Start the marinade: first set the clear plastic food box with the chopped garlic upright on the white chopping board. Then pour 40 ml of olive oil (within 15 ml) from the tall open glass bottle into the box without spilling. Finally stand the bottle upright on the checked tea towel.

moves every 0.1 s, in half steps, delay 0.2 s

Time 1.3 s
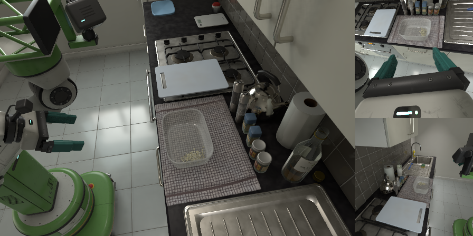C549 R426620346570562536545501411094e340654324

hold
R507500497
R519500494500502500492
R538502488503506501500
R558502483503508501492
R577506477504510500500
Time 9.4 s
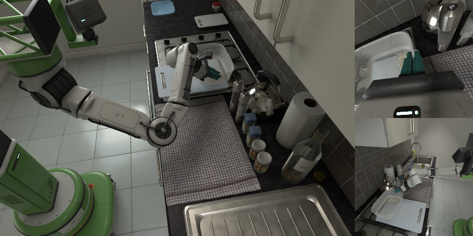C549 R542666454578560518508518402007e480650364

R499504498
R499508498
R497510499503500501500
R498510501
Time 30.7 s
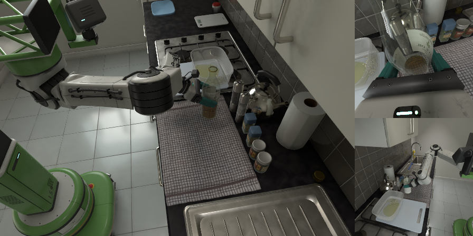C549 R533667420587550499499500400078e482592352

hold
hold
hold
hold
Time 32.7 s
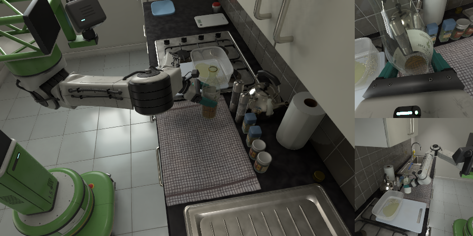C549 R533667420587550499499500400078e482592352

R499502498e500500500
R498504501e502500504
R498506501
R498506501
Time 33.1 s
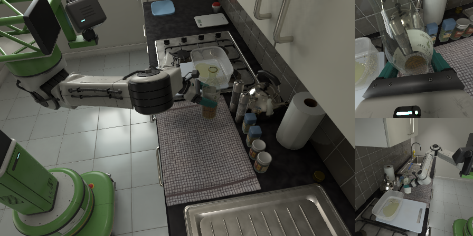C549 R533668420587550499499500400078e482592352

R499506498
R500506500
R498506501
R498506501
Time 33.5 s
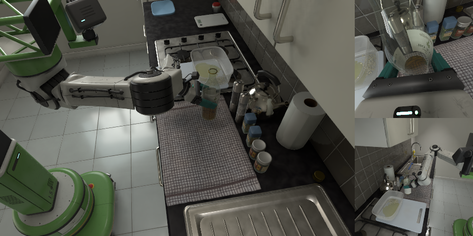C549 R533670420587550499499499400078e482593352

R497508499
R498496501
hold
hold
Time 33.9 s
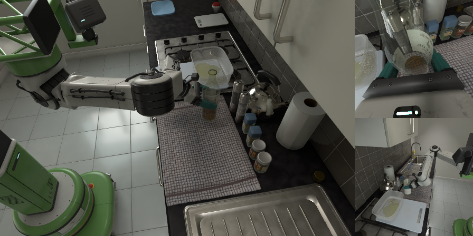C549 R533671420587549499499499400078e482594352

hold
hold
hold
R500500500500500500516
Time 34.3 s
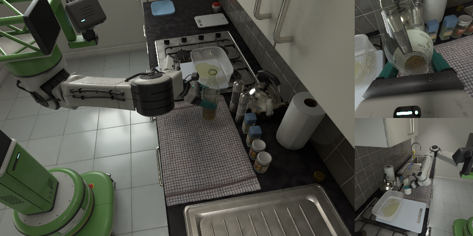C549 R533671420587550499499499400078e482594352

hold
hold
R499498498
hold
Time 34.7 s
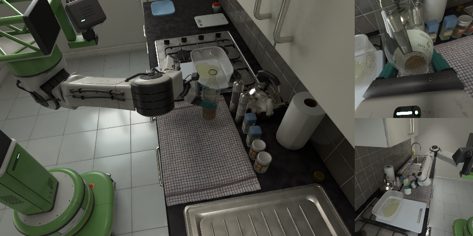C549 R533671420587550499499499400080e482594352

hold
hold
R489494500
R478488500
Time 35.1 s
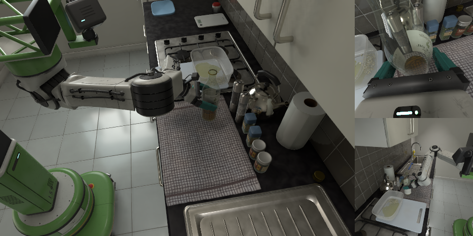C549 R533670420587550499499499400094e482594352

R463478500
R448470500501500502500
R436466498500500504500e491468499
R433464500500500506500e490462502
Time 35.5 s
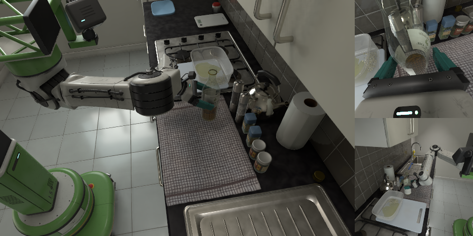C549 R527667420587550499499500400094e481591351

R431464500500500511500
R433464500500500511500
R448472500499500509500
R466482501499500507500
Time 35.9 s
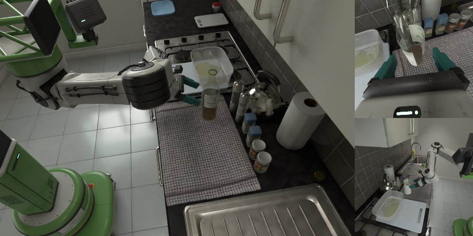C549 R512660420584555499499500400094e479584351

R483492501500500504500
hold
hold
hold
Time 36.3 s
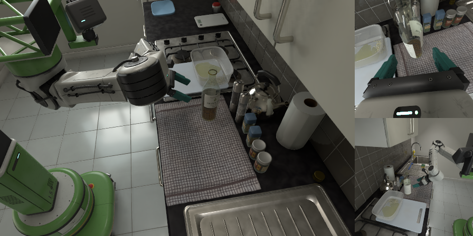C549 R506656421581558499499500400094e478582351

hold
hold
hold
hold
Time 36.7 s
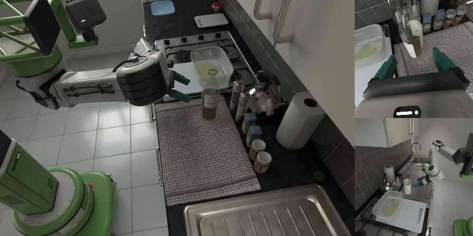C549 R506656421581558499499500400094e478582351

hold
hold
hold
hold
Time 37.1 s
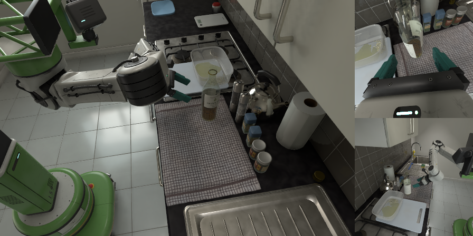C549 R506656421581558499499500400094e478582351

hold
hold
hold
hold
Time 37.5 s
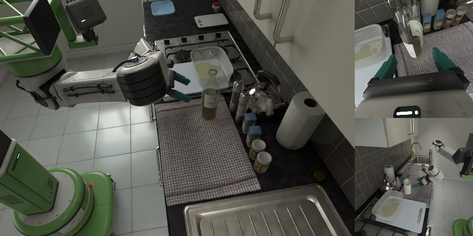C549 R506656421581558499499500400094e478582351

hold
hold
hold
hold
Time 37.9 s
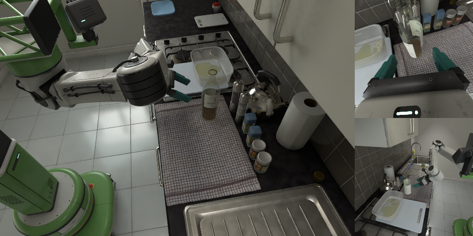C549 R506656421581558499499500400094e478582351

done
